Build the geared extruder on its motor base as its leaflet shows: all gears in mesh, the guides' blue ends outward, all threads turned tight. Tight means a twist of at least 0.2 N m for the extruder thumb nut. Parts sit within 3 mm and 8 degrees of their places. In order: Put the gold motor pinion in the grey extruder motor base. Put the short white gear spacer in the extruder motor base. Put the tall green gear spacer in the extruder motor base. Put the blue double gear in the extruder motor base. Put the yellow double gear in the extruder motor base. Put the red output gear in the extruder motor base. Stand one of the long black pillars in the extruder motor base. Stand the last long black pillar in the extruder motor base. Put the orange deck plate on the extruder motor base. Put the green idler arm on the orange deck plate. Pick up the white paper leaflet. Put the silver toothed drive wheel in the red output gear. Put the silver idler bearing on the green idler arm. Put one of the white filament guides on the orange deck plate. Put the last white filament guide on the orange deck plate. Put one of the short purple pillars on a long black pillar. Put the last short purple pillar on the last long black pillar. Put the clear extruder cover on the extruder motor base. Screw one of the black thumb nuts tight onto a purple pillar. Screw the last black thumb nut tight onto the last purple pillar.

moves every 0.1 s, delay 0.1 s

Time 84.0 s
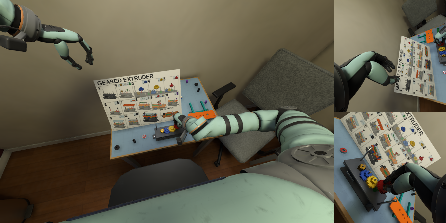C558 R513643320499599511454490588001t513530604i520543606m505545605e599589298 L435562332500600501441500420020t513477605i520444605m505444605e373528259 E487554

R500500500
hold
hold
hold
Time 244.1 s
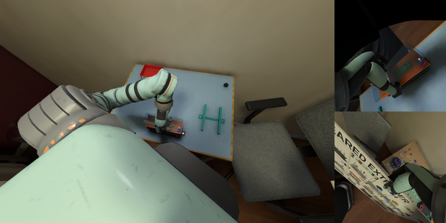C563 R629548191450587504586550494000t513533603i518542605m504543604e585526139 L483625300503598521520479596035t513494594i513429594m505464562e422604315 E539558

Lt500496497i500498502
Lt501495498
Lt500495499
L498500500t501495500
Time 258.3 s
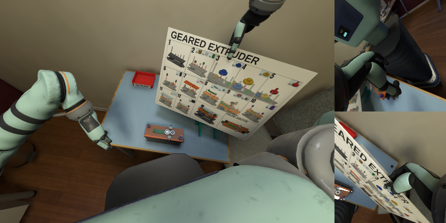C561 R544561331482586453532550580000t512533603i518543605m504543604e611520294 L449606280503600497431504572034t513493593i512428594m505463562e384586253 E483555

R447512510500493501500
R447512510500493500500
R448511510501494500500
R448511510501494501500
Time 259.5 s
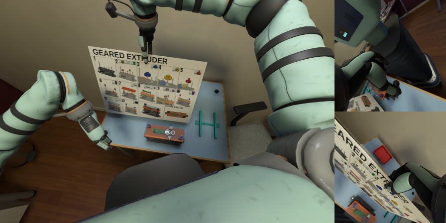C561 R481578345496586450507551586000t512533603i518543605m504543604e556532327 L449606279503600497431504572034t513493593i512428594m505463562e385586253 E483555

R491508502
R497505501
hold
hold
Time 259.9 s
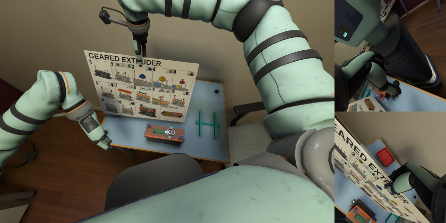C561 R476582346497587450506550586000t512533603i518543605m504543604e550535328 L449606279503600497431504572034t513493593i512428594m505463562e385586253 E483555

hold
R501497499
hold
R502497499
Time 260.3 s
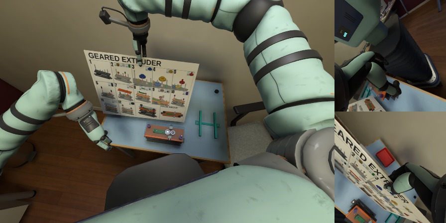C561 R477582346497587450506550587000t512533603i518543605m504543604e550535328 L449606279503600497431504572034t513493593i512428594m505463562e385586253 E483555

R503497499
hold
hold
hold
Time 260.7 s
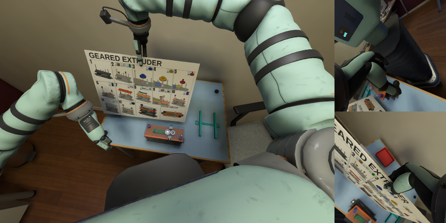C561 R477582346497587450506550587000t512533603i518543605m504543604e550535328 L449606279503600497431504572034t513493593i512428594m505463562e385586253 E483555

R501504499500503500500
R501510499500505500500
R501511500
R502511501
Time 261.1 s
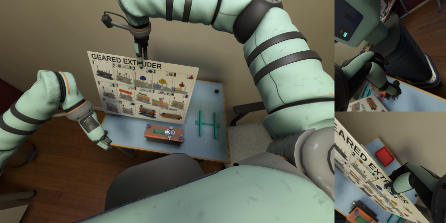C561 R477586346495587451509550586000t512533603i518543605m504543604e550536328 L449606279503600497431504572034t513493593i512428594m505463562e385586253 E483555

R502510505
R502508510
R503507512500501500500
R503506512
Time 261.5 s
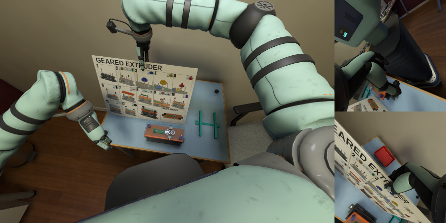C561 R477590349495587450510550586000t512533603i518543605m504543604e550539328 L449606279503600497431504572034t513493593i512428594m505463562e385586253 E483555

R503506511t507535478i497478487m501486491
R503505509
R502502505
hold
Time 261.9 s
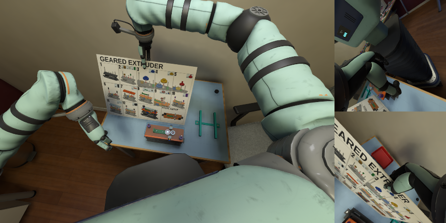C561 R478593355495587450510550586000t513534603i518543605m504543604e549542328 L449606279503600497431504572034t513493593i512428594m505463562e385586252 E483555

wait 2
R500499499t503519492i498488495m500493496
Rt499500500i500499500m500499500
Rt500499500i501501500m500501500
R501498498t501499500i503502500m501502500
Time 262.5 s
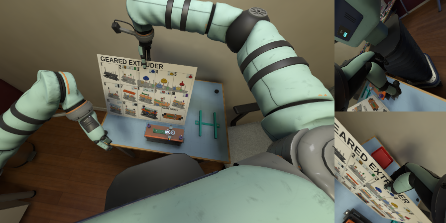C561 R478593355495587450510550586000t511532604i516544605m503543604e549542328 L449606279503600497431504572034t513493593i512428594m505463562e385586253 E483555

Rt501499499i501502499m500502499
Rt501498500i500502500m500503500
Rt501491500i500510500m500510500
Rt500487501i500515500m500514501
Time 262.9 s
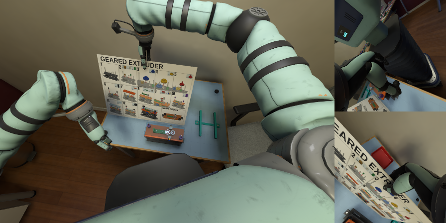C561 R478593355495587450510550586003t512531604i518546605m503546604e549542328 L449606279503600497431504572034t513493593i512428594m505463562e385586253 E483555

Ri500513500
Rm500508501
hold
hold
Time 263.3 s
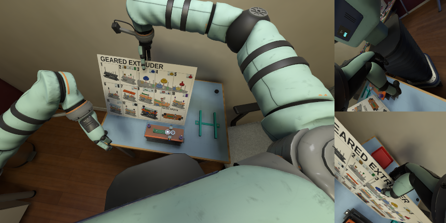C561 R478593355495587450510550586029t512518604i518560605m503560605e549542328 L449606279503600497431504572034t513493593i512428594m505463562e385586253 E483555

hold
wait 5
R501494502
R502486506
R502480509
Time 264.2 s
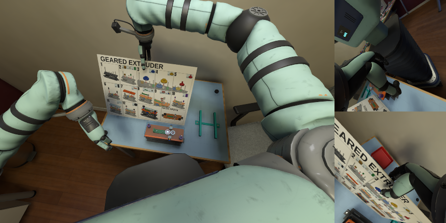C561 R478592355495587450510550586030t512518604i518560605m503561605e549542328 L449606279503600497431504572034t513493593i512428594m505463562e385586253 E483555

R502477511
R503478511
R503481509
R502486506
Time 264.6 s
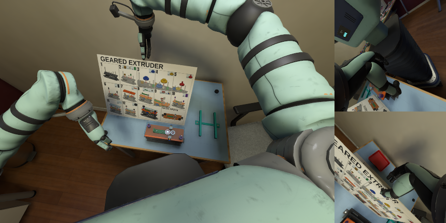C561 R479582361495587450510550586030t512518604i518560605m503561605e546536328 L449606279503600497431504572034t513493593i512428594m505463562e385586253 E483555

R501493502
hold
hold
hold
hold
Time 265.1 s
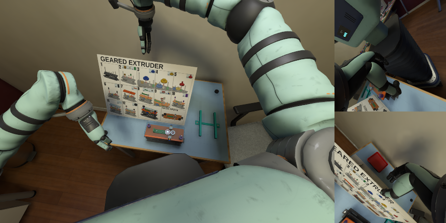C561 R479580362495587450510550586030t512518604i518560605m503561605e546536328 L449606279503600497431504572034t513493593i512428594m505463562e385586253 E483555

Lt500501501i500500502m500500501
Lt501503505i501496507m499500510
Lt502509510i503489510m499489529
Lt501514510i506486509m499463540
Lt502514506i505488504m501451533
Lt499509501i505495501m501458516
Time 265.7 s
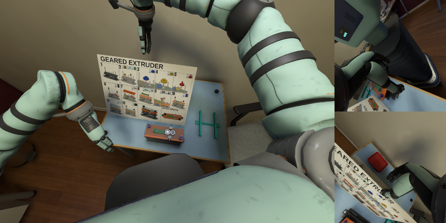C561 R479580362495587450510550586030t512518604i518560605m503561605e546536328 L449606279503600497431504572061t514504604i516414604m504446598e385586253 E483555

Lt499504499i503499500m501475502
Lt498502499
hold
Lm500498500
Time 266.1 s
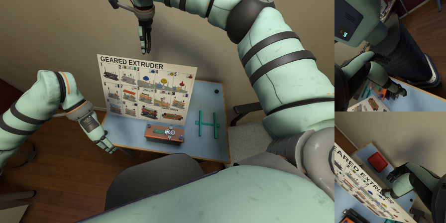C561 R479580362495587450510550586030t512518604i518560605m503561605e546536328 L449606279503600497431504572081t513510603i520412605m505411605e385586253 E483555

Li500499500
hold
L499502501500498500500t500490501i500505501m500506500
L494509505500492500500t500484502i500510501m500512500
L489517508501487501500t500484501i500512500m500512500
L486522511501483501500t500486500i500508499m500512500
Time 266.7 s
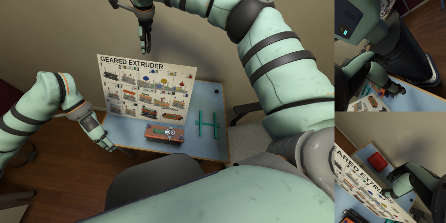C561 R479580362495587450510550586030t512518604i518560605m503561605e546536328 L447609281503600497425504566069t513500604i520419607m505418605e384589248 E483555

L484526514501480501500t500489500i500507499m500512500
L483528515501479501500t500495500i500510500m500512500e509523477
L483528516501478501500t500496500i500505500m500505500e512524478
L483529516501478501500i500505500m500504500e513522480
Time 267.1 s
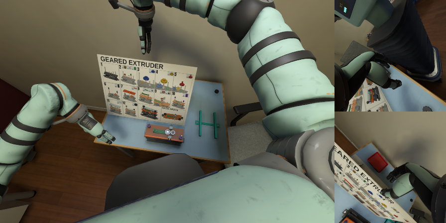C561 R479580362495587450510550586030t512518604i518560605m503561605e546536328 L441620287503600499410503544047t513489604i520428605m505430605e386596240 E483555

L483529515501478501500i500500499m500501500e515521482
L482529515500478502500t500495500i500502500m500503500e517519485
L483528515500478502500t500501500i500501500m501500500e518518488
L484526514501479502500t500496500i500503501m500503500
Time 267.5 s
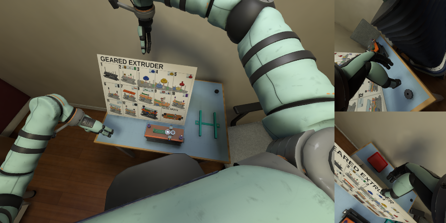C561 R479580362495587450510550586030t512518604i518560605m503561605e546536328 L432634294502600499401502511041t513487604i520432605m505434605e392605232 E483555

L486523513501482502500t500502500i500502500m501500500
L489517510501486501500t500501500m499500500
L493511507501491501500m500499500
L498504503501496501500
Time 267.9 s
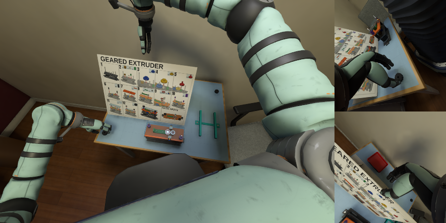C561 R479580362495587450510550586030t512518604i518560605m503561605e546536328 L425645300501600500402501482039t513486604i520435605m505435605e399612228 E483555

hold
hold
hold
hold
L502497500
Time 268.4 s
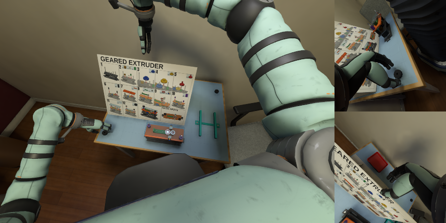C561 R479580362495587450510550586030t512518604i518560605m503561605e546536328 L425646301500600500402500480040t513487604i520435605m505434605e399612228 E483555

hold
L502498500
hold
hold
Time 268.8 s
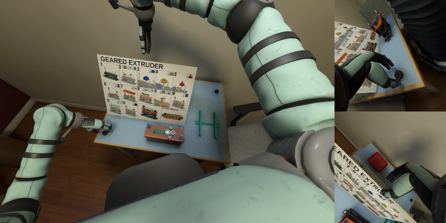C561 R479580362495587450510550586030t512518604i518560605m503561605e546536328 L425645301500600500402500481040t513487604i520435605m505434605e399612228 E483555

L500504499t500498500i500502500m500502500
L500510498t500495500i500505500m500505500
L501510498
L501509499t500495500i500505500m500505500e508504501
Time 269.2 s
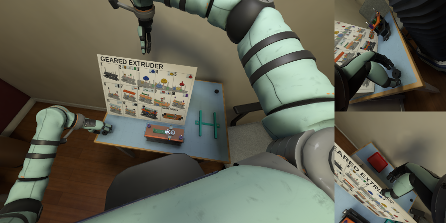C561 R479580362495587450510550586030t512518604i518560605m503561605e546536328 L425649301500600500402500481033t513484604i520439605m505438605e401613227 E483555

Lt500496500i500505500m500505500e506503502
L501500499t500496500m500505500
Lt500496500i500505500m500505500
Lt500496500i500505500m500505500
